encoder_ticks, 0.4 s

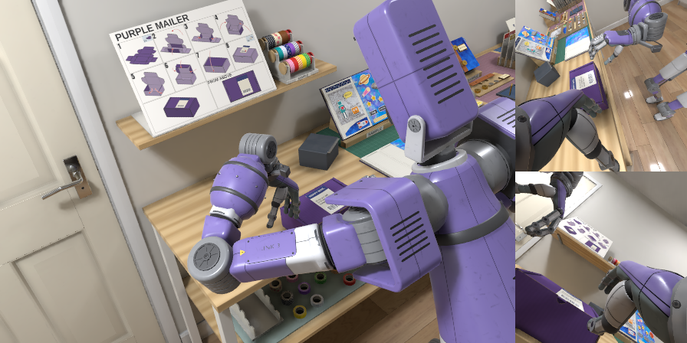R joints 41 45 -81 140 105 82 -96, 378 -76 909, 84 5 -55, 54 3 84, 57, tips 15 11 124, 21 83 126, 4 83 125, -12 83 122. L joints 90 55 -48 122 92 -99 -9, 393 187 977, -17 33 -93, -27 89 37, 89, tips 15 5 125, 21 -99 126, 4 -98 126, -13 -98 122. Torso joints 398. Base. Camera -370 639 1736, 73 -38 -56, -53 -84 -12
2513,2556,1125,3636,3245,2979,956,57,15,11,124,21,83,126,4,83,125,-12,83,122,3076,2669,1502,3434,3089,919,1945,89,15,5,125,21,-99,126,4,-98,126,-13,-98,122,398,0,0,2048

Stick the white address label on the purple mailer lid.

2505,2573,1123,3634,3235,2977,976,96,15,-13,123,21,104,125,4,107,126,-13,107,122,3025,2823,1567,3414,3157,935,1796,96,15,12,123,21,-106,124,4,-106,126,-13,-106,122,398,0,0,2048
